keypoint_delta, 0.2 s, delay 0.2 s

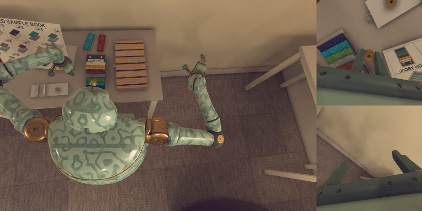R 320 897 506, 21 53 82, 30 -84 46, 110. L -433 997 467, 1 100 0, -79 0 62, 24. Base. Camera 1102, 10 96 26, 100 -10 0

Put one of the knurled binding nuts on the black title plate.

R500500500500500500500500500 L569467563517501479485501519
